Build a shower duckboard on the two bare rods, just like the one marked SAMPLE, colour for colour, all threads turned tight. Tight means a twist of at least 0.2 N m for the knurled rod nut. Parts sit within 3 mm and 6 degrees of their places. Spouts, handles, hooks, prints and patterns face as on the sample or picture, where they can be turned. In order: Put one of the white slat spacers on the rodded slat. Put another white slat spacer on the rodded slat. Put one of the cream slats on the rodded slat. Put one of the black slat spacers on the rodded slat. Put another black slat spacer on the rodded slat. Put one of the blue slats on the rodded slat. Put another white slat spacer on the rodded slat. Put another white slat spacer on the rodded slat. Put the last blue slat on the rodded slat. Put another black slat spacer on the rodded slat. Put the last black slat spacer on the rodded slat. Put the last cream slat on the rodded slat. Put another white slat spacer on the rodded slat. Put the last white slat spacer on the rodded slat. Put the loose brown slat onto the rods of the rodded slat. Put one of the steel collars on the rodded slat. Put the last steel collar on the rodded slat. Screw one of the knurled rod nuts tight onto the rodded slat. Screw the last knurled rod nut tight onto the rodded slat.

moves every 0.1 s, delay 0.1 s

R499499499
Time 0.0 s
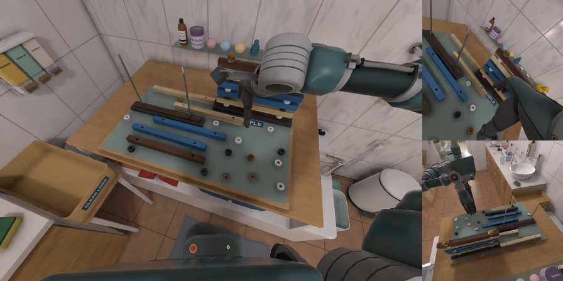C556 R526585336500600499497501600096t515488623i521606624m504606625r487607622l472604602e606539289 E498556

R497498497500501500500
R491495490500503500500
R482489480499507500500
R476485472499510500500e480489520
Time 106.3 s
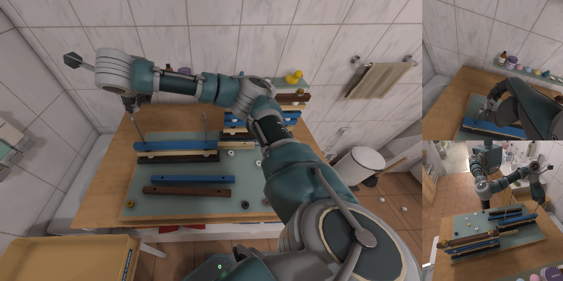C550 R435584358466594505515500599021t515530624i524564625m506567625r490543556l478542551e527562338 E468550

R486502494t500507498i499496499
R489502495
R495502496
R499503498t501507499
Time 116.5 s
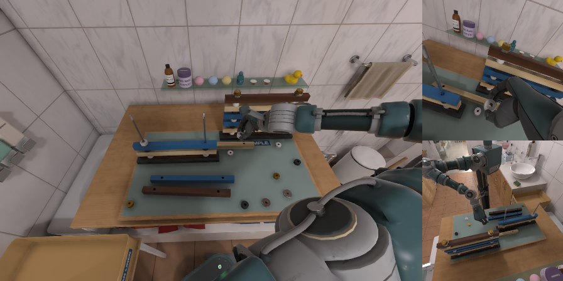C550 R528612358466594501504500600021t515529624i523564625m506565625r490543556l478542551e609541291 E468550

R469454504501490501500t500509498i500495499m500495499
R469454504501490501500t500511497
R468455504500489500500t500509498i499496499r500501499
R464459504500488500500t500508498i499496499
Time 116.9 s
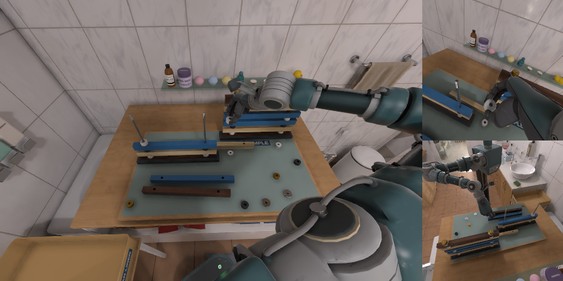C550 R516593360466594497490500599021t515529624i524564625m507565626r490543556l478542551e606548298 E468550

R460466506500488500500t501507498m500496498
R463480505500489500500i500497499
R472497503500492500500t500507499r500500501
R484507501500496500500t500508498
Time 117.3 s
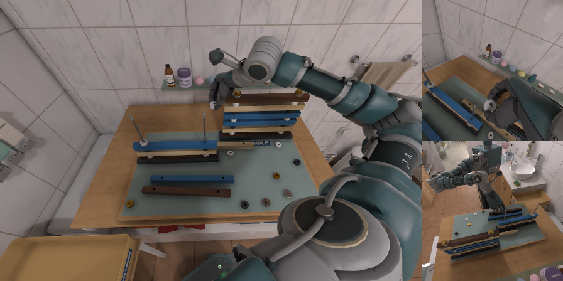C550 R501582362467594491473500596022t515528624i524564625m507565625r490543556l478542551e596561311 E468550

Rt500510498i499496499m499495499
hold
Rt501509498r500500499
Rm500495498
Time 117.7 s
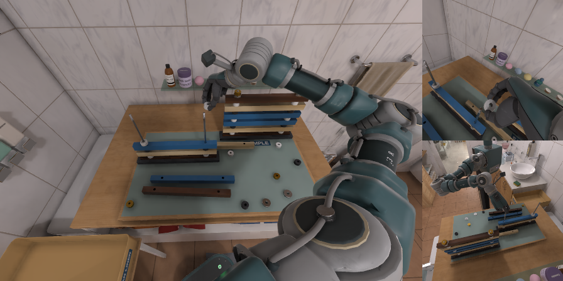C550 R499584363468594490471500596021t515528624i524564625m506565625r490543557l478542551e595562312 E468550

Rt501507498m500496498
R498500498t500507498i499497499
R494500494501500498500r500500501
R490501490502500496500t500508498i499496499
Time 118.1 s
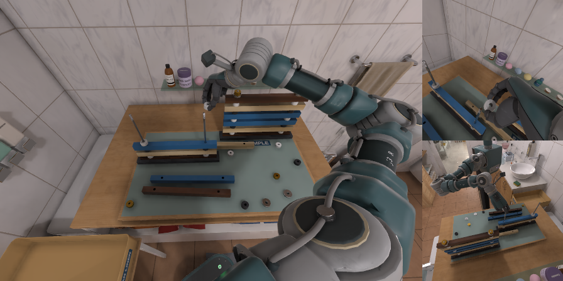C550 R498584362468594490472500596021t515528624i524564625m506565625r490543556l478542551e594562313 E468550

R488501489502500496500t500510497m500495498
R490501492502500497500t500511497i500495499r500500499
R495502495501500498500
R498503497t500511497m500494498
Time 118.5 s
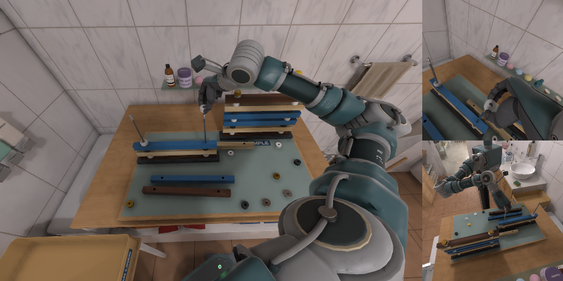C550 R495585360473596493472499596021t515529624i524564625m506565625r490543556l478542551e591565316 E468550

R500504498i499495499
R500505498
R499508498
R499512498
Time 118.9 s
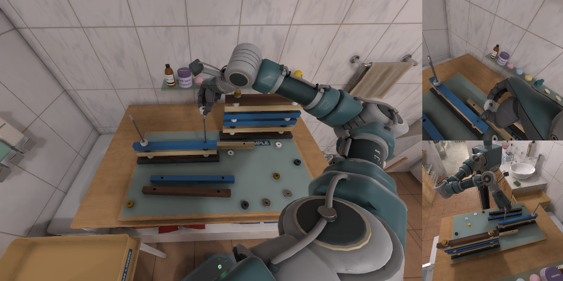C550 R495587359473596493472499596021t515529624i524564625m506565625r490543556l478542551e591565316 E468550

R499521498t501510498m500495498
R500529498
R500539498t500509498i499496499
R500546498m500495499
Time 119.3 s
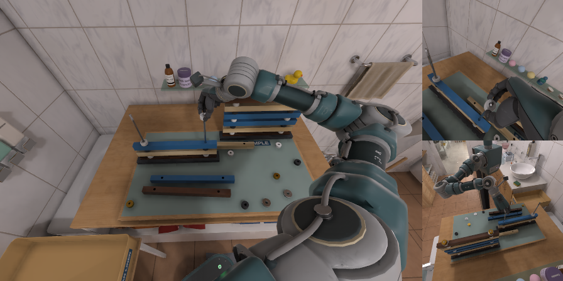C550 R495597359473596493472499596021t515528624i524564625m506565625r490543556l478542551e593567314 E468550

R500550498t500508498m500496499e503505495
R500550498e502506496
R500545499
R499539498t501507499i499497499
